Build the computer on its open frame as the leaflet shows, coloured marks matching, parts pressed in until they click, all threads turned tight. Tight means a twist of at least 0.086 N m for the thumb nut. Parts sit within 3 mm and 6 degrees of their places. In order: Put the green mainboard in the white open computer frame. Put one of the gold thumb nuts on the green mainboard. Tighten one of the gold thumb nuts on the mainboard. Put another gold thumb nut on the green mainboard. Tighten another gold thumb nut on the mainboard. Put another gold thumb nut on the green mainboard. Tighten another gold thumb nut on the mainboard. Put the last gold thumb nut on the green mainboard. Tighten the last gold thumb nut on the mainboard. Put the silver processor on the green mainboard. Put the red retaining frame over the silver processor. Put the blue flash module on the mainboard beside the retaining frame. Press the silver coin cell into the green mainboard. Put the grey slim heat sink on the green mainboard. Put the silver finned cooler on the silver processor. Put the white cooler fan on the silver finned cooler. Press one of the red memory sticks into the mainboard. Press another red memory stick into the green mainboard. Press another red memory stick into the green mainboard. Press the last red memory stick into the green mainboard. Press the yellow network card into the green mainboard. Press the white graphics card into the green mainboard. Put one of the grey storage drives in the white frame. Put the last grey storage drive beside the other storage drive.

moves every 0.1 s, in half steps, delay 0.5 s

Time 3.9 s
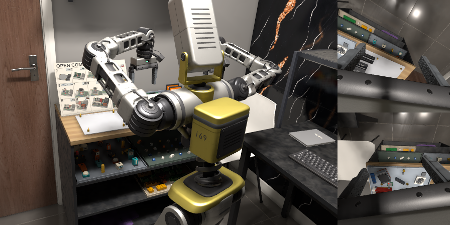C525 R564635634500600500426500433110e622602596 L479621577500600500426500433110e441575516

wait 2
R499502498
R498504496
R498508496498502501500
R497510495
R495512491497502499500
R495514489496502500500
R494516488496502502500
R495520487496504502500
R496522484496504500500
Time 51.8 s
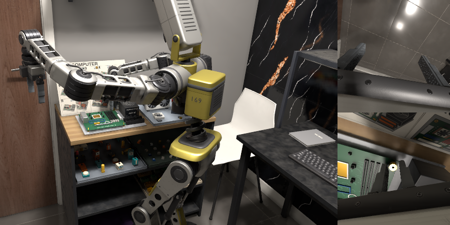C525 R433692670500600500554500584023e501619682 L382621527500600500561500421110e435589484

R500500500500500500495
hold
R500500500500500500495
hold
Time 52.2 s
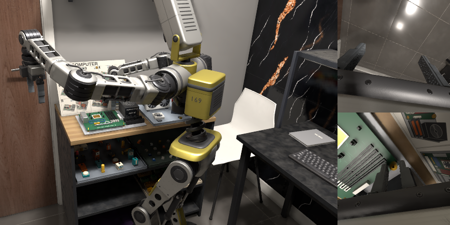C525 R433692670500600500498500600023e501619682 L382621527500600500561500421110e435589484

R500500500500500500495
hold
R500500500500524500500
R500500500500568500500e500496500
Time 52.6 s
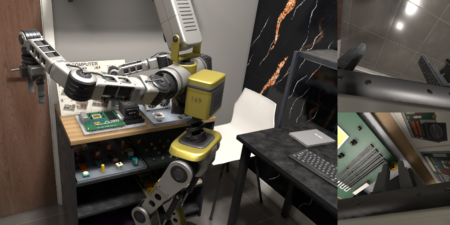C525 R433692670500600500498500600015e501619682 L382621527500600500561500421110e435589484

R500500500500600500500
R500500500500608500500
R501500502500608500500
R501500502500608500500e501496502
R501500502500608500500
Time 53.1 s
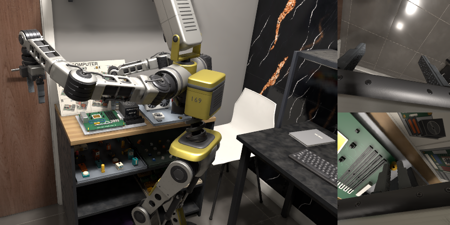C525 R433692670500600500512500599015e501620682 L382621527500600500561500421110e435589484

R501500502500610500500
R501500502500610500500
R501500502500608500500
R501500502502608499500e502500499
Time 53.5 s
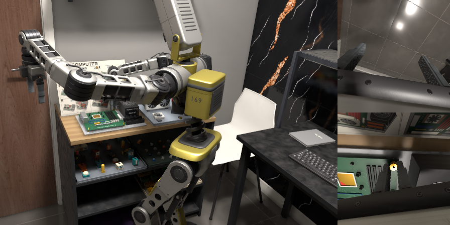C525 R433692669500600500581500559015e502620682 L382621527500600500561500421110e435589484

R502500504502608499500
R504500503500608500500
R503500501500610500500e501498502
R503500501499610498500
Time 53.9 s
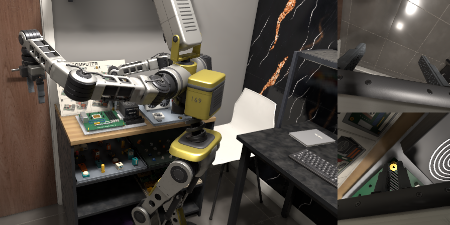C525 R432692669500600500598500481015e502621682 L382621527500600500561500421110e435590484

R503500501499608498500
R503500501499608498500
R503500501499608498500e502504499
R503500501499610498500
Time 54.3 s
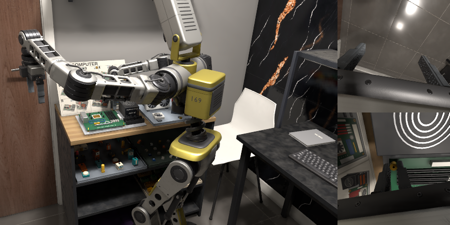C525 R432692669499600500552501415015e502621682 L382621527500600500561500421110e435589484

R503500501500610500500e501498502
R503500501500608500500
R502500499500608500500
R502500499499608498500
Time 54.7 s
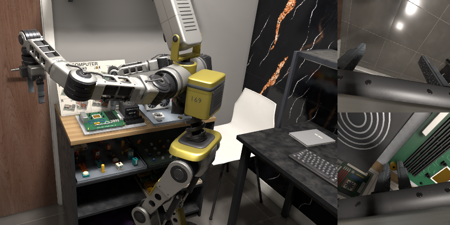C525 R432692670500600500473500404015e502622682 L382621527500600500561500421110e435589484

R502500499499608498500
R502500499500608500500e503502501
R502500499500608500500
R502500499500610500500
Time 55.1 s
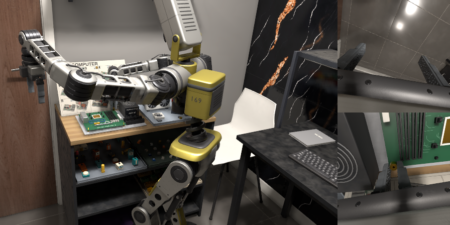C525 R432692670500600500411500455015e502622682 L382621527500600500561500421110e435589484

R502500499500610500500e500502500
R500500500500584500500
R500500500500540500500
hold
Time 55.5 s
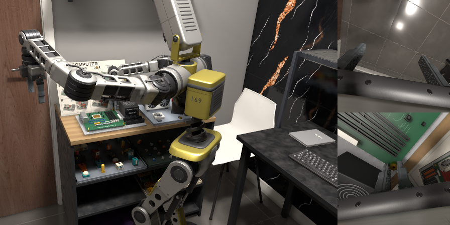C525 R433692670500600500406500535015e502624682 L382621527500600500561500421110e435589484

hold
R500500500500498500510
R500500500500500500508
R500500500500500500500
